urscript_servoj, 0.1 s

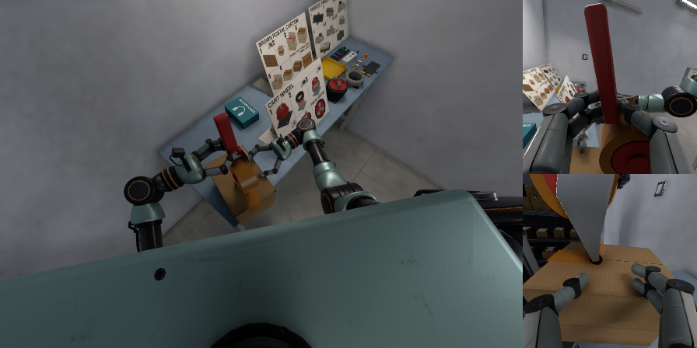R joints 21 3 61 75 -110 -23, 435 -57 204, -36 90 -25, 91 40 14, 60, tips 0 -39 145, 12 38 147, -12 38 147. L joints -15 1 125 85 -71 26, 399 20 388, 33 -95 1, -94 -32 9, 17, tips 0 18 145, 12 -18 146, -12 -14 145. Torso joints 894. Base. Camera 111 -12 814, 43 -8 -90, -19 -98 0
servoj([0.3599, 0.0600, 1.0717, 1.3054, -1.9237, -0.3945]) # right
rq_move(135) # right
set_thumb([0.000, -0.039, 0.145]) # right
set_index([0.012, 0.038, 0.147]) # right
set_middle([-0.012, 0.038, 0.147]) # right
servoj([-0.2640, 0.0222, 2.1832, 1.4813, -1.2422, 0.4580]) # left
rq_move(221) # left
set_thumb([0.000, 0.018, 0.145]) # left
set_index([0.012, -0.018, 0.146]) # left
set_middle([-0.012, -0.014, 0.145]) # left
set_torso([0.894])
set_base([0.000, 0.000, 0.0000])

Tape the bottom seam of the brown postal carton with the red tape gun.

servoj([0.3551, 0.0597, 1.0668, 1.2919, -1.9151, -0.4193]) # right
rq_move(119) # right
set_thumb([0.000, -0.046, 0.146]) # right
set_middle([-0.012, 0.039, 0.147]) # right
servoj([-0.2654, 0.0236, 2.1791, 1.4784, -1.2443, 0.4500]) # left
rq_move(251) # left
set_thumb([0.000, -0.001, 0.137]) # left
set_index([0.012, 0.001, 0.138]) # left
set_middle([-0.012, -0.005, 0.142]) # left
set_torso([0.893])
set_base([0.000, 0.000, -0.0001])
